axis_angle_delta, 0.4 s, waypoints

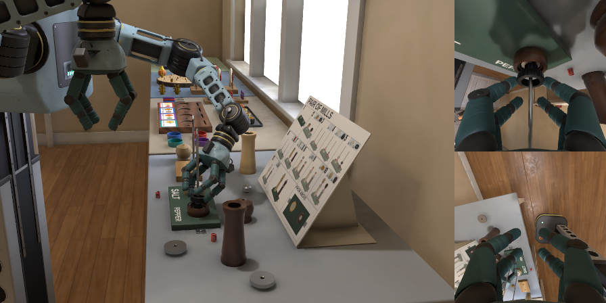R 315 -361 340, 0 0 -100, -100 -6 0, 27, tips 18 -22 132, 19 21 131, -19 21 131, -19 -21 131. L 416 -36 77, -38 -60 -71, 84 -54 0, 37, tips 18 27 131, 19 -26 131, -19 -20 130, -19 19 130. Base. Camera 606 -1130 542, -10 95 -31, 99 11 1

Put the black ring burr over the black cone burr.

right position: 0.0 0.0 0.0; rotation: 0.73 0.68 0.11 0.3; thumb: 0.0 -0.1 0.0; index: 0.0 0.0 0.1; middle: 0.0 -0.1 0.0; ring: 0.0 0.0 -0.1
left position: -0.2 0.0 -1.0; gripper: 2.2; thumb: 0.0 -0.6 -0.1; index: 0.0 0.9 -0.2; middle: 0.0 0.2 0.0; ring: 0.0 -0.2 0.0
base: 0.0 0.0 0.0
